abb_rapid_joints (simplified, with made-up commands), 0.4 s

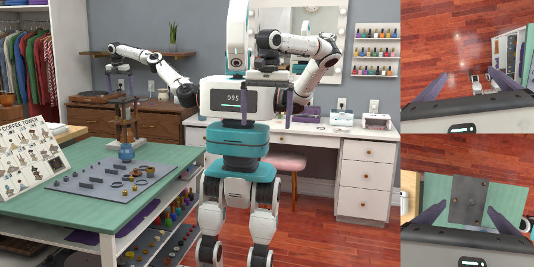R joints 51 136 -88 30 117 -99 77, -228 -754 321, -15 0 -99, 1 100 0, 128. L joints 138 25 -123 72 -47 97 -144, 497 195 375, 0 0 -100, 0 -100 0, 128. Torso joints 391. Base. Camera 1695 383 654, -92 -31 -25, -32 95 0
T_ROB_R: MoveAbsJ [50.9,135.8,-87.8,29.6,117.5,-99.1,76.8], v10, fine, tool0;
T_ROB_R: g_MoveTo 128.0;
T_ROB_L: MoveAbsJ [138.5,25.2,-123.2,71.6,-47.2,97.0,-143.9], v10, fine, tool0;
T_ROB_L: g_MoveTo 128.0;
Set_torso [391.1];
Set_base [0.0,0.0,0.0];

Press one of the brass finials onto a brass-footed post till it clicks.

T_ROB_R: MoveAbsJ [43.6,137.1,-81.2,41.8,120.2,-96.7,81.5], v200, fine, tool0;
T_ROB_L: MoveAbsJ [138.5,25.1,-123.2,71.4,-47.2,97.1,-144.0], v10, fine, tool0;
Set_torso [390.3];
Set_base [-0.2,0.0,0.0];
